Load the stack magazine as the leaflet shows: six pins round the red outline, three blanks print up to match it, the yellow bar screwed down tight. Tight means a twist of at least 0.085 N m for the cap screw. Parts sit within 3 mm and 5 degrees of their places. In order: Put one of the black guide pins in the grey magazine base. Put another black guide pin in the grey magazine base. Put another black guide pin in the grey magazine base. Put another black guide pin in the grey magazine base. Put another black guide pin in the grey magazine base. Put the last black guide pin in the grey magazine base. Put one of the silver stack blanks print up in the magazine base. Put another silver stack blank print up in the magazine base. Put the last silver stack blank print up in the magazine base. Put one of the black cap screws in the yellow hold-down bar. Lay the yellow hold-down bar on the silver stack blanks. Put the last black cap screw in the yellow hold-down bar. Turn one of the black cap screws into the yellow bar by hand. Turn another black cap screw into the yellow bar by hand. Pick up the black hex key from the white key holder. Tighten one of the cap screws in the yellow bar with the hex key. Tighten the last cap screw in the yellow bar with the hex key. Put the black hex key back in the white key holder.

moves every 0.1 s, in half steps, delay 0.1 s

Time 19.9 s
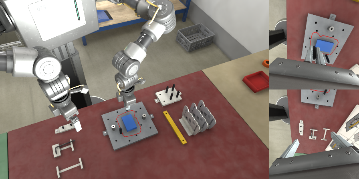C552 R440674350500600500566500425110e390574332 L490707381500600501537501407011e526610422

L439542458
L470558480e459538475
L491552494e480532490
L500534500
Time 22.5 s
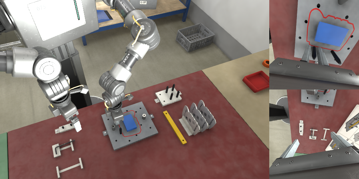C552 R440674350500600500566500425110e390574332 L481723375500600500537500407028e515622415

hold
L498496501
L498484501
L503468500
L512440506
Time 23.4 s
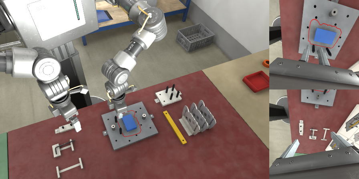C552 R440674349500600500566500425110e390574332 L488709378500600500537500407028e523612420

L618498555
L619500556
L617500557
L613500555e557486577
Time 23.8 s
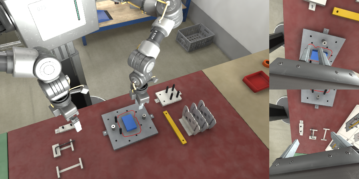C552 R440674350500600500566500425110e390574332 L513708390499600500537500407028e540608435

L616500556e548488574
L615500554e540492570
L615504554e536496568
L595520544e524506549
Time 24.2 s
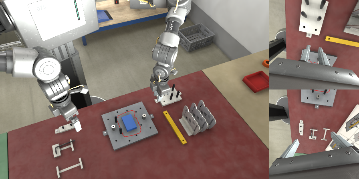C552 R440674350500600500566500425110e390574332 L537708402499600500537500407028e551606452

L573538535
L547556523
L527562510
L511552504
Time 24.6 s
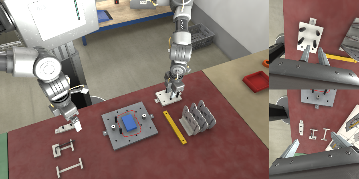C552 R440674350500600500566500425110e390574332 L554717409499600500537501407028e554612459

L504532502499502498472
L501514502
hold
hold
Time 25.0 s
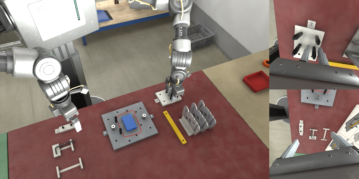C552 R440674350500600500566500425110e390574332 L555723410500600500536500407013e554615459

hold
hold
hold
hold
L500484500
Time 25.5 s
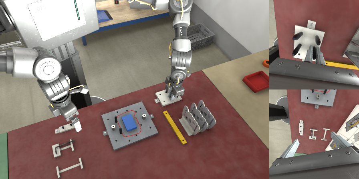C552 R440674350500600500566500425110e390574332 L555723410500600500536500407011e554615459

L499464498
L490434490
L478416477
L452432449e480456460
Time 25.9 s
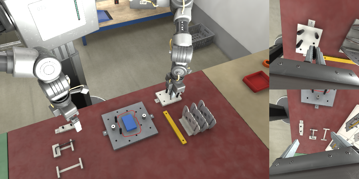C552 R440674350499600500566500425110e390574332 L554713408500600499536499407011e555611460

Re500496500 L426464420e462478421
L413486403
L410496400
L410504402
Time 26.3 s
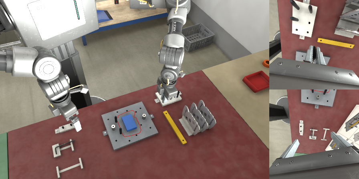C552 R440674350500600500566500425110e390573332 L539706392500600500536500407011e548605447

L411498404
L411498407
L410500405e407512412
L419510411e402518421
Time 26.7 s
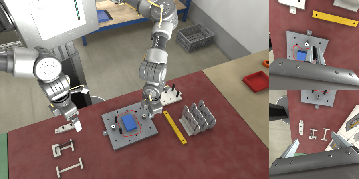C552 R440673350499600500566500425110e390573332 L520706371500600500536500407011e532609427

L430522422e405528433
L453544447
L478558474
L494550492
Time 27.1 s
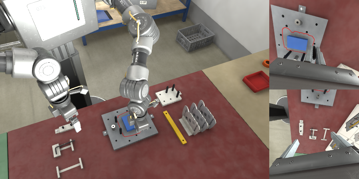C552 R440674349500600500566500425110e390574332 L507713357500600500536500407011e513615413

L500534500
L501516502
hold
hold
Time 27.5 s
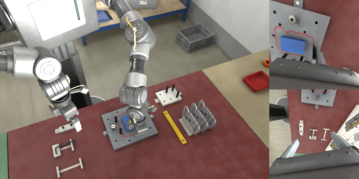C552 R440674350500600500566500425110e390574332 L506719356500600500536500407011e509621412

hold
hold
hold
L501504502500498500500
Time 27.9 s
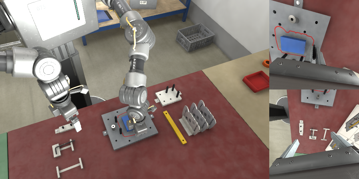C552 R440674350500600500566500425110e390574332 L506719356500600500536500407011e509621412

L501506502
L500508500
L500508500
L500510500
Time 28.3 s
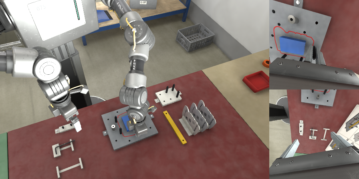C552 R440674350500600500566500425110e390574332 L507720356500600500537500407011e509622412

L500510500
L500508500
L500508500
hold
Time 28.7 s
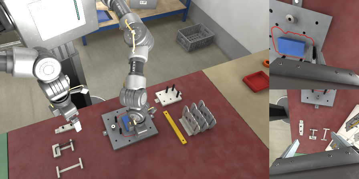C552 R440674350500600500566500425110e390574332 L507723356500600500537500407011e508624412

hold
hold
L500500500502500499517
hold
L498500501500500500500
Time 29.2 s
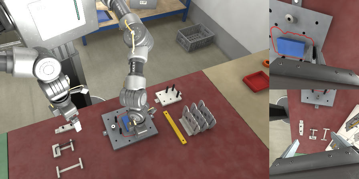C552 R440674350500600500566500425110e390574332 L507723356500600500537500407020e506625411

hold
hold
hold
L500490500
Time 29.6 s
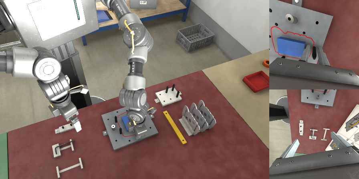C552 R440674350500600500566500425110e390574332 L507723357500600500537500407028e507624411

L500472500
L507448510
L519424528
L539428559
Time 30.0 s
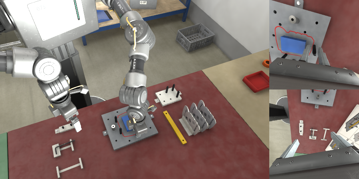C552 R440674349500600500566500425110e390574332 L507715358500600500537500407028e514616414

L561458592e608446572
L575488614e613466588
L578498622
L575500621
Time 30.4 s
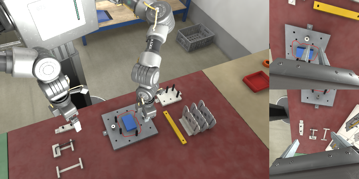C552 R440673350500600500566500425110e390573332 L520707377501600500537499407028e537608432

L573500618
L577500620
L575500618e561490612
L570508610e548492604
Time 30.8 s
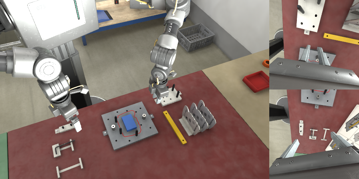C552 R440674350500600500566500425110e390573332 L534707399500600500537500407028e550607450

L564522597e536504588
L550542567
L534564539
L519568518
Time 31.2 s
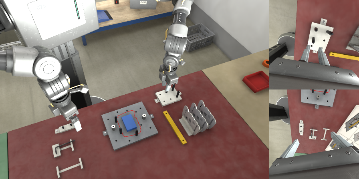C552 R440673350500600500566500425110e390573332 L549714420500600500537500407028e558610469

L511544504
L503524500500500500472
L500508500
hold
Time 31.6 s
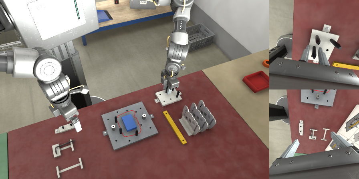C552 R440674350500600500566500425110e390573332 L551723422500600500537501407020e558615469

hold
hold
hold
hold
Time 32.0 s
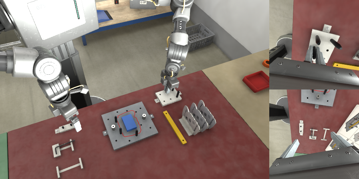C552 R440674350500600500566500425110e390573332 L551723422500600500537500407011e558615469

hold
L500482500
L497462500
L485430494
L465412483e497440492
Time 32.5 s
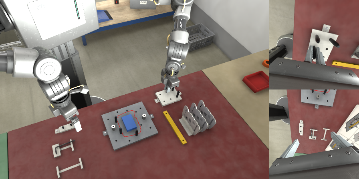C552 R440674350499600500566500425110e390573332 L550717422500600500537500407011e559610471

L430432462
L397466445
L380488432
L377498432e450506395
